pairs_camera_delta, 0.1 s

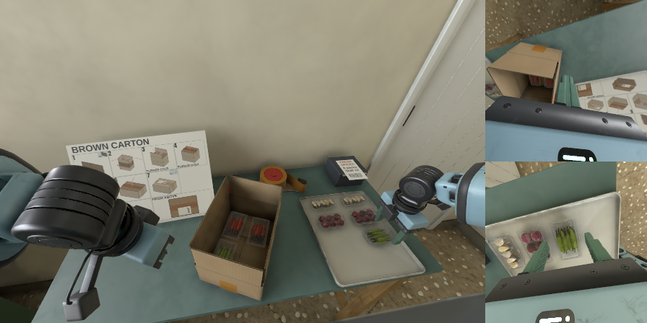R 449 209 621, 7 75 65, 13 64 -76, 69. L -160 173 380, 10 59 80, -94 -21 27, 0. Base. Head -9 40. Camera 621, 0 -76 -64

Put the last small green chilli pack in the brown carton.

R: position x=+0 y=+19 z=+15 rotation rx=+0.4 ry=-0.2 rz=+0.0 | L: position x=+0 y=+0 z=+0 grip=+1 | base forward=+0 left=+0 turn_left=+0.0
